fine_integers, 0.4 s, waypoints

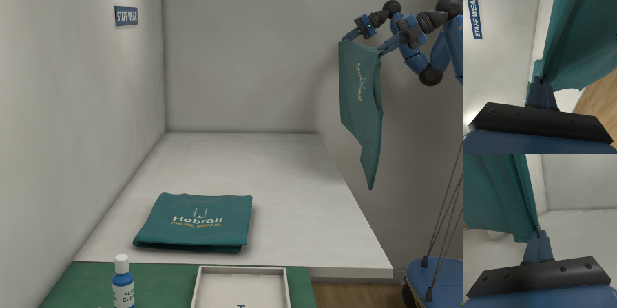R 539 -316 454, 83 0 -56, 56 0 83, 4. L 538 309 454, 83 0 -56, -56 0 -83, 4. Base. Camera 941 1877 559, 4 -96 -27, -100 -4 0
53884,-31601,45420,16297,16344,8597,410,53769,30930,45420,-16366,16285,-8668,443,0,0,0

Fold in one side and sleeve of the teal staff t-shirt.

53655,-31625,45547,16280,16318,8607,563,53540,30945,45552,-16335,16244,-8687,0,28,-4,0
